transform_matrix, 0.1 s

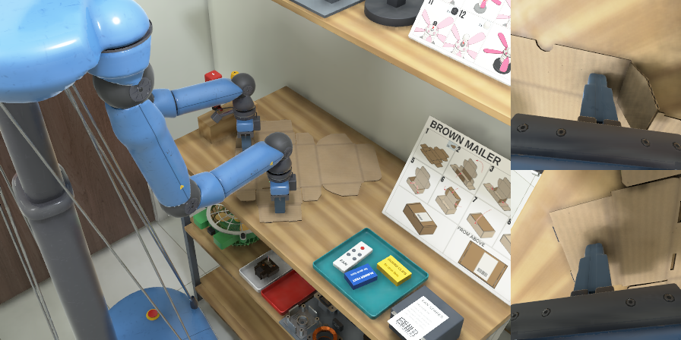R 458 -109 15, 0 0 -100, 45 89 0, 0. L 493 167 16, -6 -12 -99, 45 88 -13, 0. Base. Camera -145 -1256 1282, 32 69 -65, 89 -46 -5
right matrix: -0.893 0.450 -0.001 0.458 0.450 0.893 0.001 -0.109 0.001 0.001 -1.000 0.015; gripper: 0.000
left matrix: -0.892 0.447 -0.061 0.493 0.451 0.884 -0.119 0.167 0.000 -0.134 -0.991 0.016; gripper: 0.000
base: 0.000 0.000 0.000

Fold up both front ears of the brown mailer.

right matrix: -0.893 0.449 0.002 0.458 0.449 0.893 0.001 -0.109 -0.001 0.002 -1.000 0.010
left matrix: -0.893 0.446 -0.059 0.493 0.450 0.885 -0.118 0.166 0.000 -0.132 -0.991 0.010
